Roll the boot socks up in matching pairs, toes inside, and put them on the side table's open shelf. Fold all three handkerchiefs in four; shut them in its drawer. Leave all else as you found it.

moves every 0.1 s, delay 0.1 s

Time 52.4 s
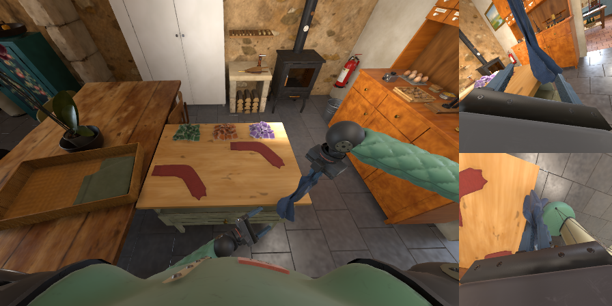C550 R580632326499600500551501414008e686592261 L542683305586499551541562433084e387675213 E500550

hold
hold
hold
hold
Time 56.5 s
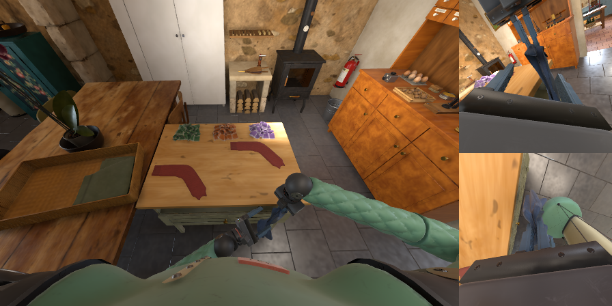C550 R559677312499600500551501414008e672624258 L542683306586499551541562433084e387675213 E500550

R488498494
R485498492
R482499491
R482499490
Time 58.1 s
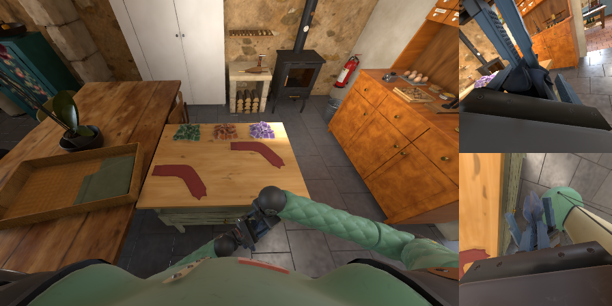C550 R534676300499600500551501414008e652647264 L542682306586499551541562433084e387675213 E500550

hold
hold
hold
hold
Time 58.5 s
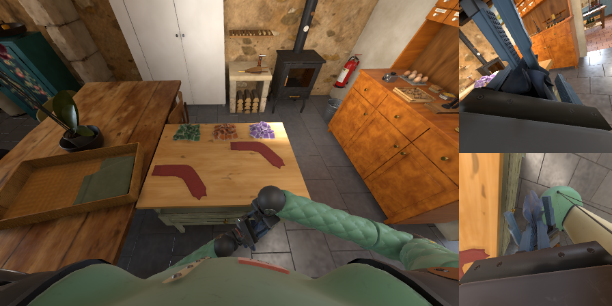C550 R534676300499600499551500414008e651647264 L542682306586499551541562433084e387675213 E500550

hold
hold
hold
hold
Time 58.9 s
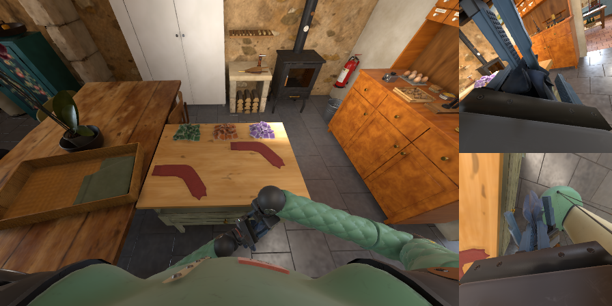C550 R534676300499600499551500414008e651647265 L542682306586499551541562433084e387675213 E500550

hold
hold
L499499499500500500466
hold
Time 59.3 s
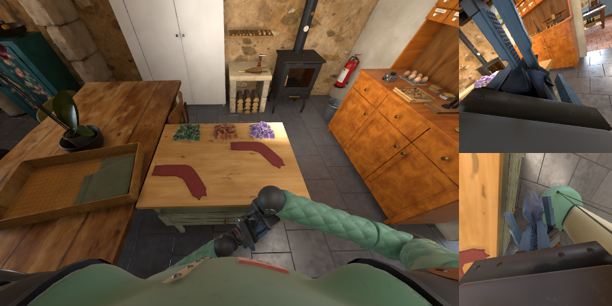C550 R534676300499600499551500414008e651647264 L542682306586499551541562433083e387675213 E500550

hold
hold
L499499499500500500475
hold
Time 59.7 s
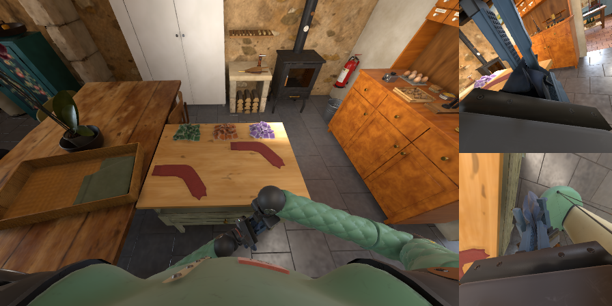C550 R534676300499600499551500414008e651647264 L542683306586499551540562433040e387675213 E500550

hold
hold
L499499499500500500475
hold
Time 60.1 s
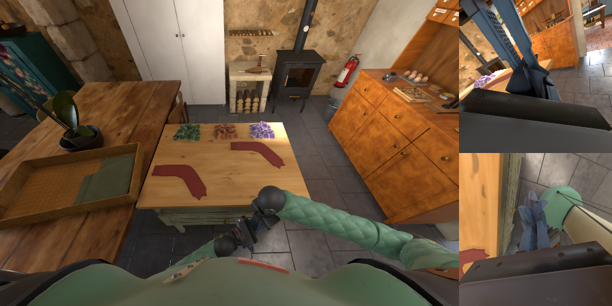C550 R534677300499600499551500414008e651647264 L542683306586499551540562433005e387675213 E500550

hold
L500499499
hold
hold
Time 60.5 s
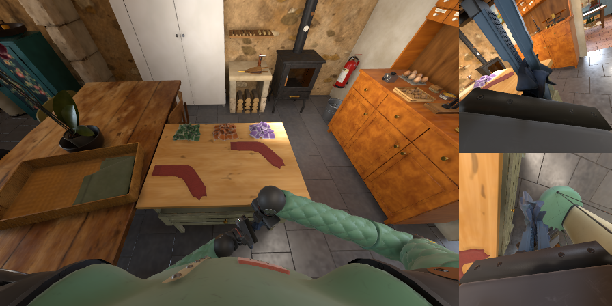C550 R534677300500600499551500414008e651647264 L542682306586499551540562432004e387675213 E500550

hold
hold
hold
hold
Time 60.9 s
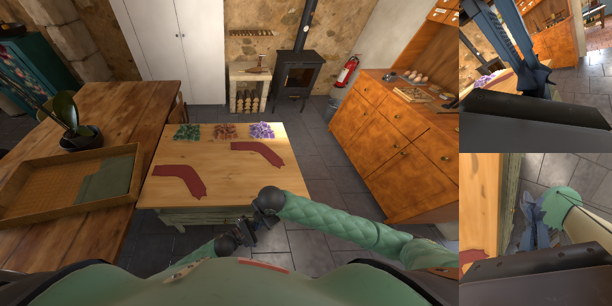C550 R534677300500600499551500414008e651647264 L542682306586499551540562432004e387675214 E500550

hold
R499497499501500500519
R501496500
R504495502500500500534
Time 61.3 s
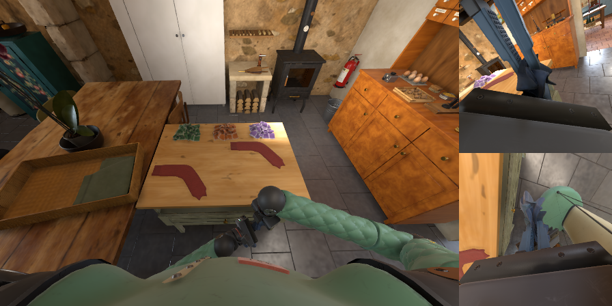C550 R534676300500600500551500414019e652647264 L542682306586499551540562432004e387675214 E500550

R511494507
R518493511500500500504
R525493515
R530493519
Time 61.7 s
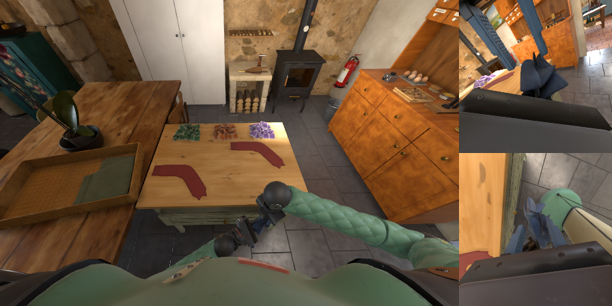C550 R542674305499600500551500414044e658640264 L542683306586499551540562433004e387675213 E500550

R534494522
R536495524e529464497
R535497524
R535498525501500500503
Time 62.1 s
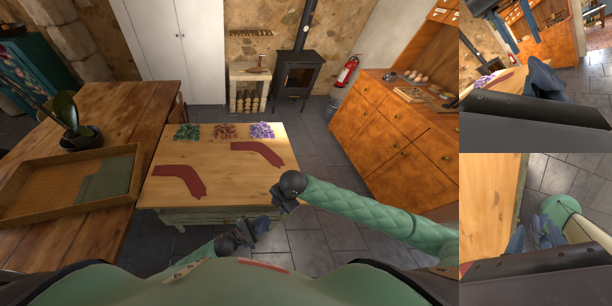C550 R555672314499600500551500414044e667629262 L542682306586499551540562433004e387675213 E500550

R536499526
R535499525500500500504
R536499525
R536499525
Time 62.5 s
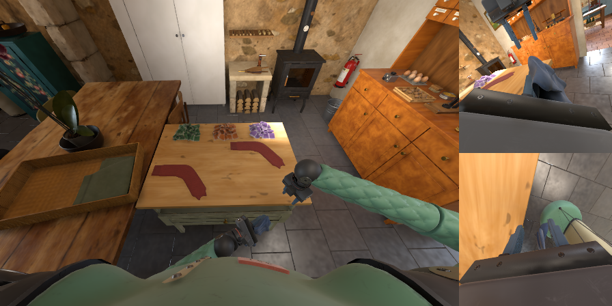C550 R571672325499600500551500414048e677616259 L542682306586499551540562433004e387675213 E500550

R536498526
R535498524
R531499522
R526499518
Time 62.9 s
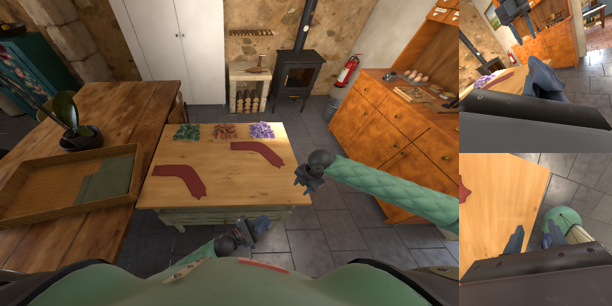C550 R588672337499600499551500414048e683604256 L542682306586499551540562433004e386675213 E500550

R518498513
R510498507
R504499503
hold
